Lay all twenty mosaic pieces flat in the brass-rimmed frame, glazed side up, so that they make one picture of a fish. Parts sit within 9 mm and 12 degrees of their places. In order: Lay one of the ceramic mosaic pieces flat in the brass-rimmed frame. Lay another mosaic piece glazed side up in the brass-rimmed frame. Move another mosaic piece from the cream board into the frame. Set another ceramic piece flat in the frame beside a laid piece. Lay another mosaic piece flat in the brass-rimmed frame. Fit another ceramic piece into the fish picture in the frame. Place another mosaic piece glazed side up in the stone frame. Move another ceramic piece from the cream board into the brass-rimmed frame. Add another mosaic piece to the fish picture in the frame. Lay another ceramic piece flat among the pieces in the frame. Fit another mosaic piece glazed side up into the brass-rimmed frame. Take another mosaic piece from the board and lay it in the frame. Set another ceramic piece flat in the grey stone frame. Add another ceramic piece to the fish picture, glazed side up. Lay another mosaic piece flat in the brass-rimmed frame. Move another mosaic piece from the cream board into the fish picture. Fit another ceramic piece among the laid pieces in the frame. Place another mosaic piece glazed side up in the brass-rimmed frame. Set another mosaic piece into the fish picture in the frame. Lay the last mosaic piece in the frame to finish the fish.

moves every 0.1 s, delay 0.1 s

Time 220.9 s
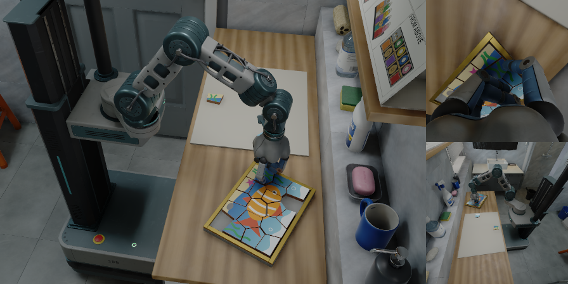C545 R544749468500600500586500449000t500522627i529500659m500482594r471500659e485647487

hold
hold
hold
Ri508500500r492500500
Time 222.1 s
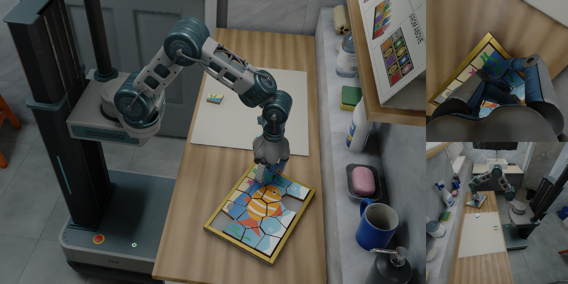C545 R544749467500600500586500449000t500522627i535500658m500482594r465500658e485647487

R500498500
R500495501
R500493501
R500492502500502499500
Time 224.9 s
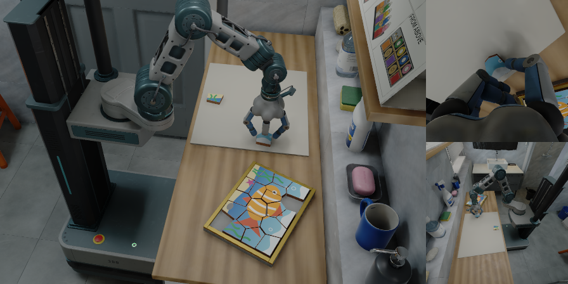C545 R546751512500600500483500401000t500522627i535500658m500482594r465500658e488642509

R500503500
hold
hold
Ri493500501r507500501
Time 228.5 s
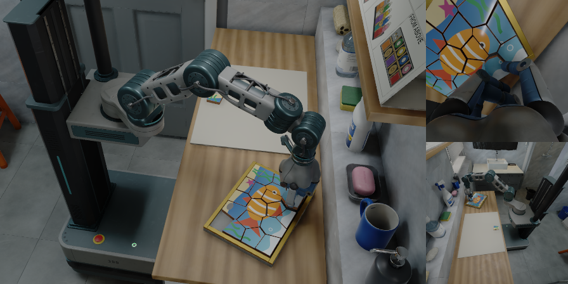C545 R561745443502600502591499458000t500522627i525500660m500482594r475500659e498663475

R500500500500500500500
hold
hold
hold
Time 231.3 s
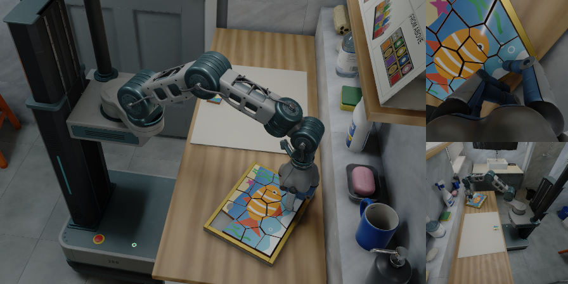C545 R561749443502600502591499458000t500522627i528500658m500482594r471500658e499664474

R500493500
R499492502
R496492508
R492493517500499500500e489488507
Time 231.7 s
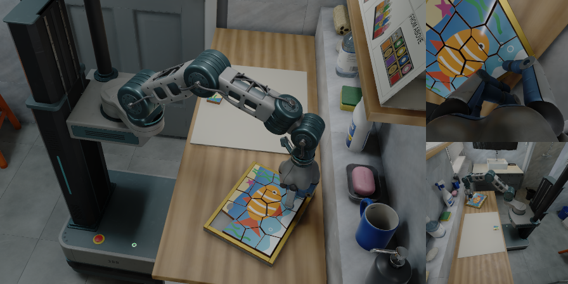C545 R561746444502600502591499458000t500522627i528500658m500482594r471500658e498663475

R485494531500498500500e482480513
R478495545500498501500e478474520
R474497555500498501500
R472499559500497501500
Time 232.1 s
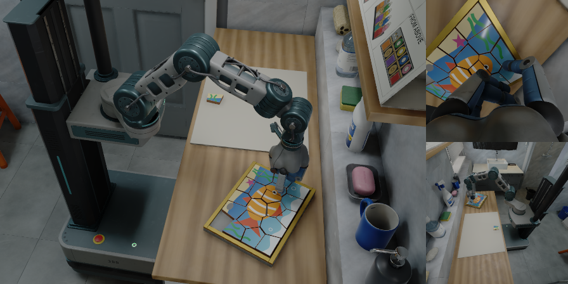C545 R554744458501600501592499460000t500522627i528500658m500482594r471500658e492655480

R471500560500497500500
R471500562500497500500
R470500562501497501500
R470500561501497501500
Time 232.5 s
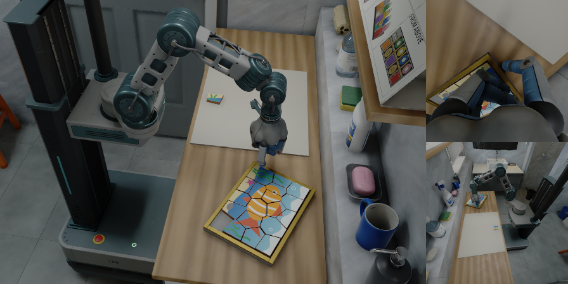C545 R542744484502600500593498464000t500522627i528500658m500482594r471500658e480644492

R471500561501497501500
R471500561500497501500
R471500562500497501500
R471500561500497501500
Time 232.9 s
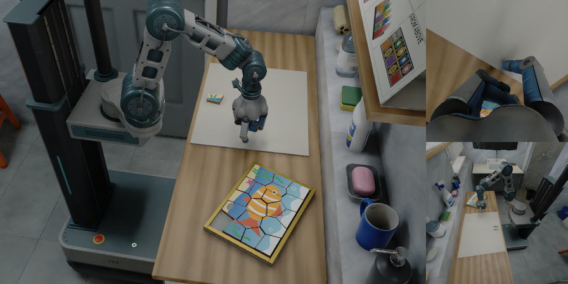C545 R530744510502600500595499468000t500522627i528500658m500482594r471500658e471638502

R471500561501497501500
R471500561501497501500
R471500561500497501500
R471500560500497501500
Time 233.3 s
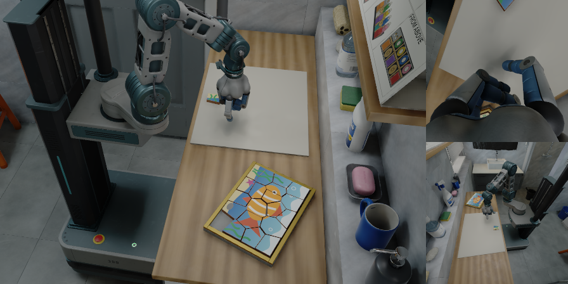C545 R518744536501600500596499472000t500522627i528500658m500482594r471500658e466636509

R473501557500497501500
R475501552501497501500
R480502542501498501500
R485502531501498501500
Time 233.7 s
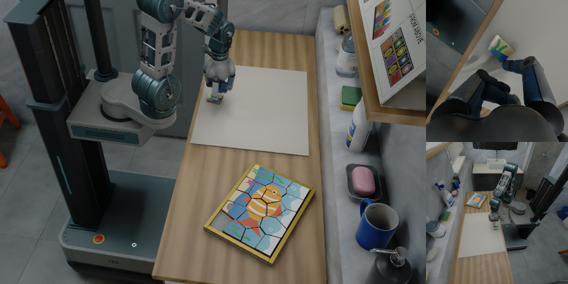C545 R507745559500600500597499476000t500522627i528500658m500482594r471500658e467635517

R491501520
R494501512
R497500505500500500500
hold
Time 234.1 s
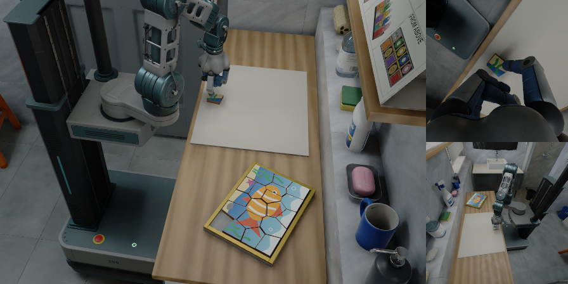C545 R503745567500600500597500477000t500522627i528500658m500482594r471500658e469635521

hold
hold
hold
hold
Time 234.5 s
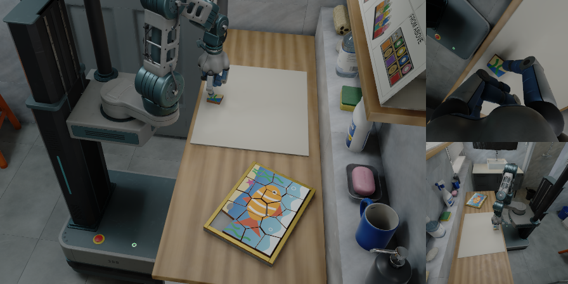C545 R503745567500600500597500477000t500522627i528500658m500482594r471500658e469635522

hold
R500508500
R500515501e506505506
R501518501
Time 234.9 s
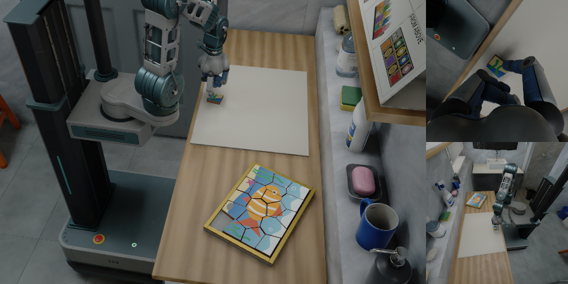C545 R503747567500600500597500477000t500522627i528500658m500482594r471500658e469636522

R500515499
R500509500
hold
hold
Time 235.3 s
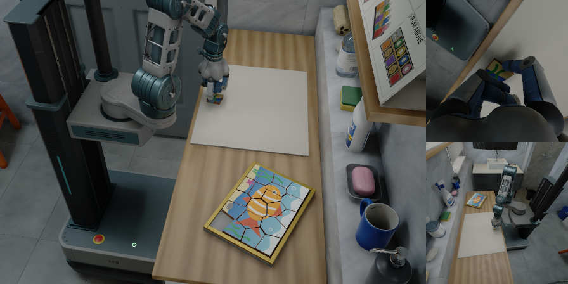C545 R503752567500600500597500477000t500522627i528500658m500482594r471500658e472638525

hold
Ri494500501r506500501
hold
Ri494500501r506500501
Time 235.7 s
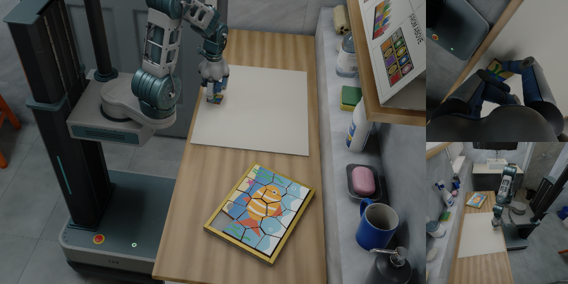C545 R503752567500600500597500477000t500522627i526500658m500482594r474500659e472637525

Ri492500499r508500499
Ri492500498r509500498
Ri491500498r509500498
Ri491500497r510500497
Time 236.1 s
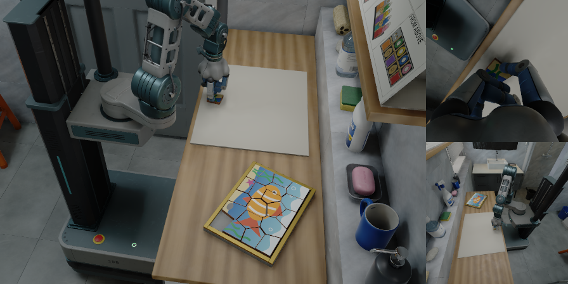C545 R503752567500600500597500477000t500522627i521500659m500482594r479500659e471637525

Ri489500496r511500496
Ri487500495r513500495
Ri487500494r514500494
hold
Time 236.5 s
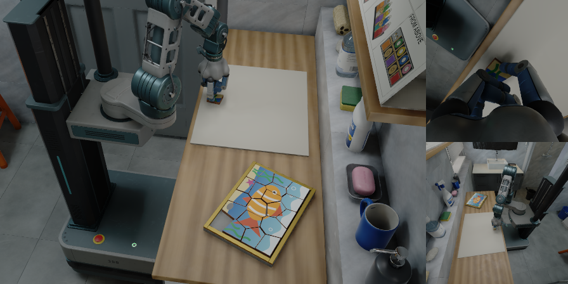C545 R503752567500600500597500477000t500522627i520500660m500482594r480500660e471637525

hold
R500498500
R500494500
R501489500
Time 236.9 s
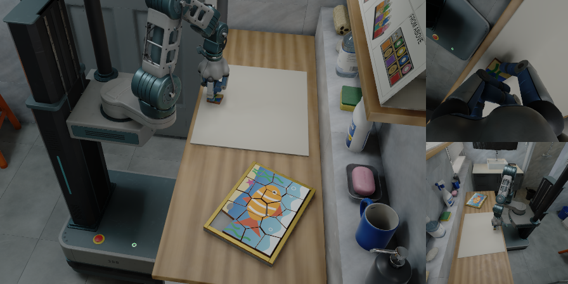C545 R503751567500600500597500477000t500522627i520500660m500482594r480500660e471637525

R501487498500499500500
R503487491500498500500
R506488481500495500500
R512491465500492500500
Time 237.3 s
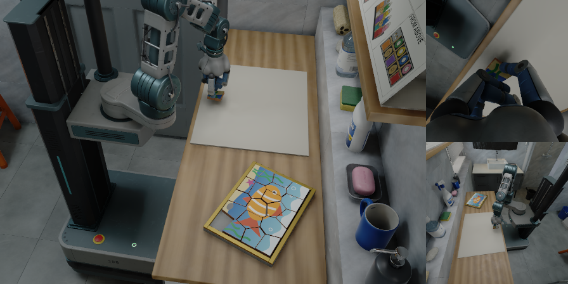C545 R504746564500600500598500480000t500522627i520500660m500482594r480500660e469636521

R516494450500488500500
R519497439500486500500
R519499433499485500500
R518500432499484500500
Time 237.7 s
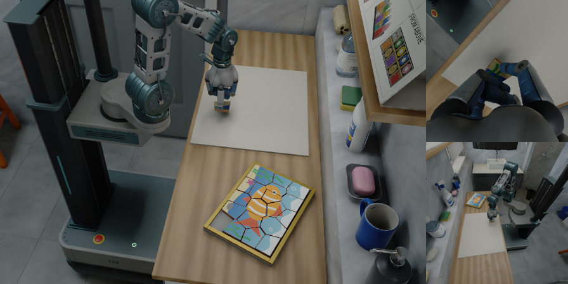C545 R511744543500600501600500497000t500522627i520500660m500482594r480500660e464635511

R516500431499483500500
R514499431500483499500
R511500431500483499500
R507500431499483500500
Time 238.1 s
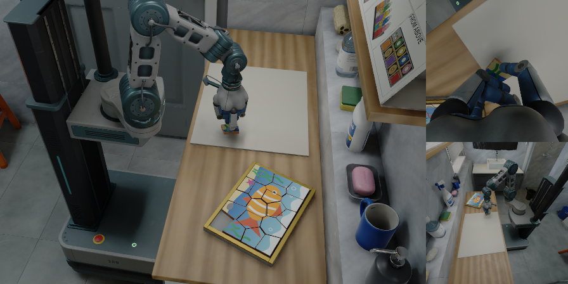C545 R517744513500600501598500521000t500522627i520500660m500482594r480500660e460636502

R505500431499484500500
R502500431499484500500
R499500430499483499500
R496500430499483499500
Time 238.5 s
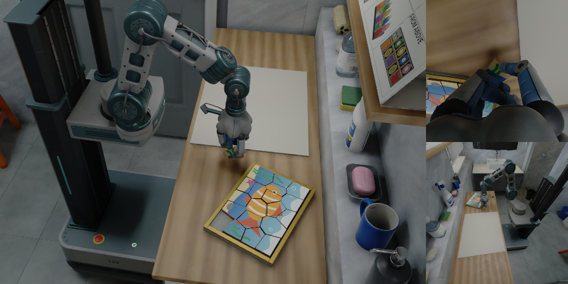C545 R518744484500600501590500543000t500522627i520500660m500482594r480500660e460637494

R493500430499483500500
R490500431499484500500e498510472
R489500432499484499500
R487500435499485499500
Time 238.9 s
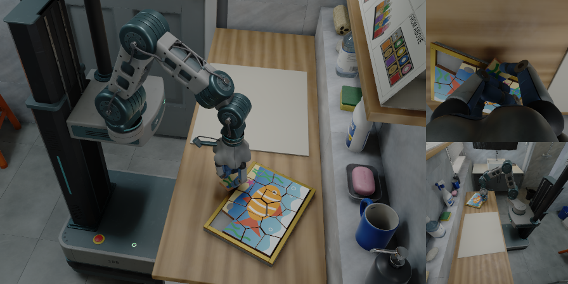C545 R515744455500600501577500563000t500522627i520500660m500482594r480500660e460640483

R488501441499486500500
R490502452499488500500
R492501464499491500500
R495500477499495500500
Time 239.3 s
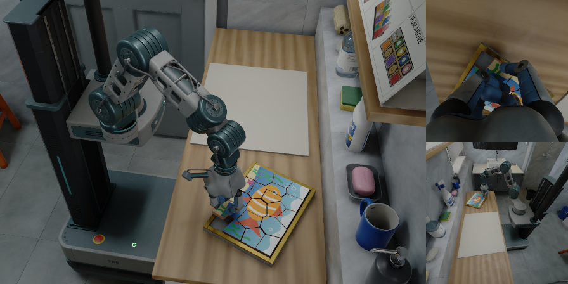C545 R509745432500600501564499577000t500522627i520500660m500482594r480500660e460645472

R498500487499497500500
R500500495
R500500499
R500500500
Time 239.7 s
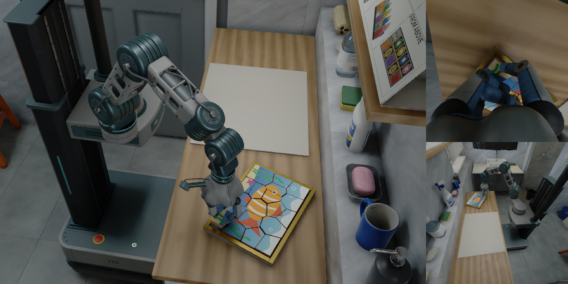C545 R509745426500600500561500579000t500522627i520500660m500482594r480500660e460647468

hold
hold
hold
hold
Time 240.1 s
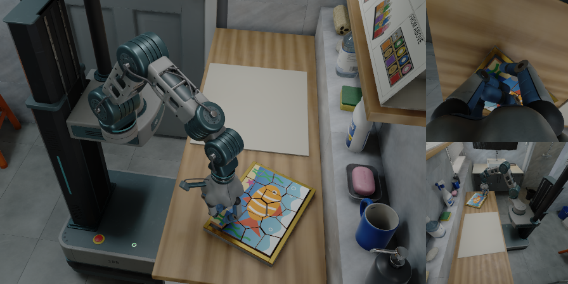C545 R508745426500600500561500579000t500522627i520500660m500482594r480500660e460647468

hold
hold
R500502500
R500505500500499500500
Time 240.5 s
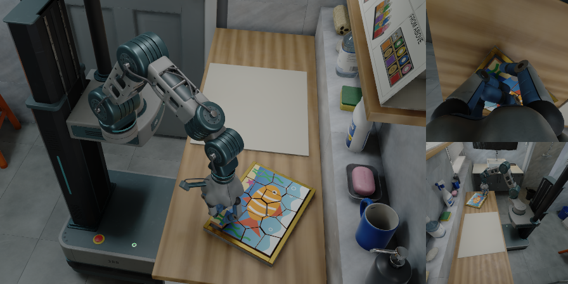C545 R509745426500600500561500579000t500522627i520500660m500482594r480500660e460647469

R500507501
R500507501
R500506500
R500506500
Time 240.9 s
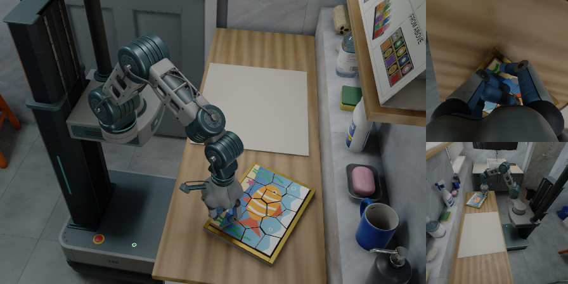C545 R509748427500600500560500580000t500522627i520500660m500482594r480500660e461647468

hold
R500501500
hold
hold
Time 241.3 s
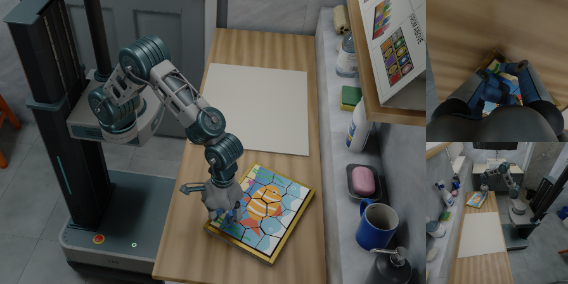C545 R508749427500600500560500580000t500522627i520500660m500482594r480500660e461648468

Ri504500500r496500500
Ri506500500r494500500
Ri507500500r493500500
Ri503500500r497500500
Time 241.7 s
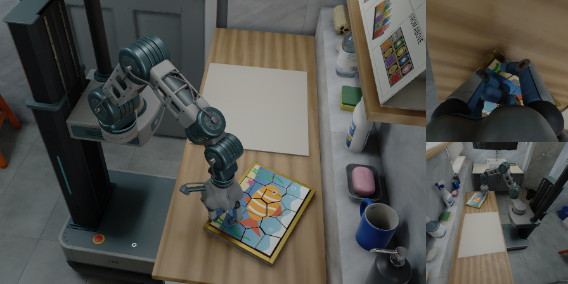C545 R508749427500600500560500580000t500522627i524500659m500482594r476500660e461648467

Ri500500499r500500499
Ri498500498r502500498
hold
hold
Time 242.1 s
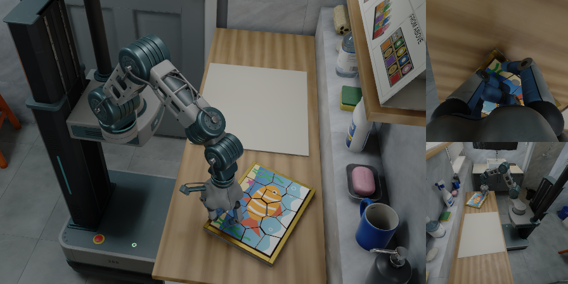C545 R508749427500600500560500580000t500522627i525500658m500482594r476500658e461648467

hold
R500489500t500475521i507500500m500528554r493500500
R500477500t500443529i519500500m500556562r481500500
R500466501t500433524i530500500m500571558r470500500
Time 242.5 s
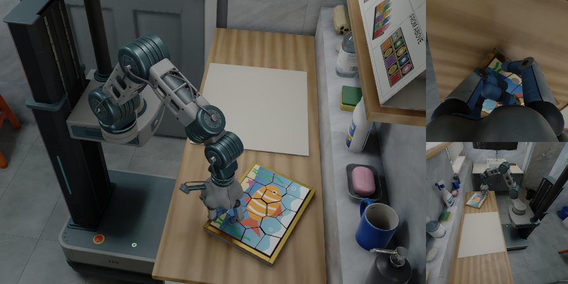C545 R509746426500600500560500580000t500507642i528500658m500481605r473500658e461647468

R500461502t500446509i536500500m500578540r464500500
R502459509t500453502i538500499m500554509r462500499
R504462518t500457499i539500499m500549501r461500499
R507472534t500471499i529500499m500535500r471500499
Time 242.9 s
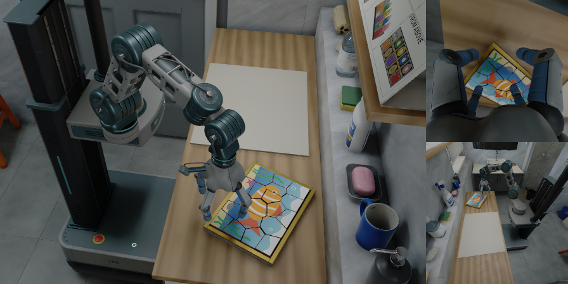C545 R509730429500600499561500580113t500432659i570500658m500564658r431500658e457643473

R510482547i518500499m500522499r482500499e490491522
R512491558t500493499
R513497563501500500500
R515500566t500497500m500501500
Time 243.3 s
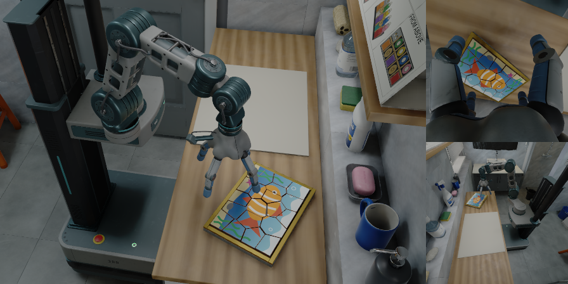C545 R513723449500600499561501580160t500408657i594500657m500593658r407500657e453639482

R514500566
R514500565
R514501565
R514501566
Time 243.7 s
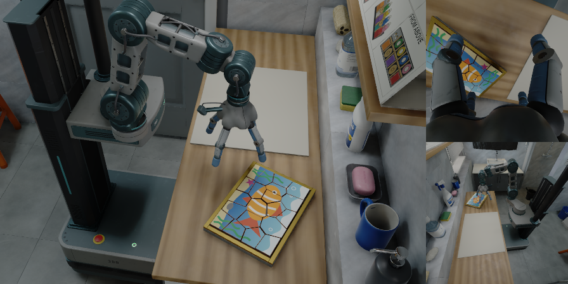C545 R520723477501600499561500580160t500406658i594500657m500593658r406500657e452636491

R514500566
R514500565
R514500564
R513500561
